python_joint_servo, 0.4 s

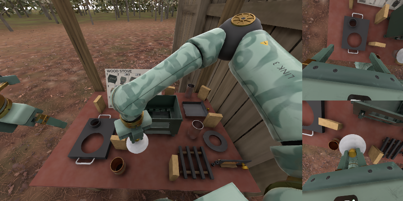R joints 122 14 -113 119 123 -78 111, 366 -27 220, 0 0 -100, 14 -99 0, 23. L joints 97 67 -74 125 117 -103 66, 469 263 304, 32 -13 -94, -40 -92 0, 110. Torso joints 279. Base. Head -17 43. Camera 169 -25 600, 70 -22 -68, -30 -96 0
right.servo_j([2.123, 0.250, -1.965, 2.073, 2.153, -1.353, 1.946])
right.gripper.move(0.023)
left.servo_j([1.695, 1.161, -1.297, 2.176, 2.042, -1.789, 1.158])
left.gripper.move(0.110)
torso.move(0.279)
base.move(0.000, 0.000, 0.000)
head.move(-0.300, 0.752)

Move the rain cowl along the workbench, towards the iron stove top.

right.servo_j([2.130, 0.050, -1.947, 1.647, 2.362, -1.439, 1.956])
right.gripper.move(0.013)
left.servo_j([1.698, 1.160, -1.297, 2.178, 2.044, -1.791, 1.163])
